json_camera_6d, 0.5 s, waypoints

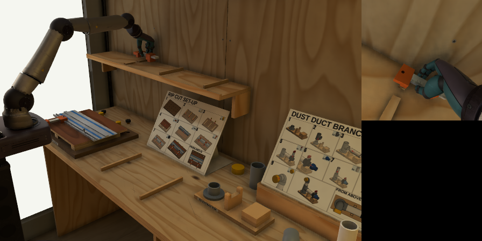R -192 -365 1964, 0 84 55, 74 -36 56, 21, tips 15 28 124, 24 63 125, 6 64 125, -9 41 58, -21 40 53. Base. Camera 811, -1 -93 -37
{"arm": {"position": [-0.192, -0.365, 1.964], "rotation": [-0.668, -0.410, 0.621, 0.744, -0.365, 0.560], "gripper": 0.021, "thumb": [0.015, 0.028, 0.124], "index": [0.024, 0.063, 0.125], "middle": [0.006, 0.064, 0.125], "ring": [-0.009, 0.041, 0.058], "little": [-0.021, 0.040, 0.053]}, "base": [0.000, 0.000, 0.000]}

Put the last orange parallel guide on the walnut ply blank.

{"arm": {"position": [-0.199, -0.382, 1.949], "rotation": [-0.668, -0.410, 0.621, 0.744, -0.365, 0.560], "gripper": 0.006, "thumb": [0.017, 0.047, 0.119], "index": [0.023, 0.054, 0.122], "middle": [0.005, 0.055, 0.122], "ring": [-0.010, 0.042, 0.057], "little": [-0.021, 0.042, 0.051]}, "base": [0.000, 0.000, 0.000]}
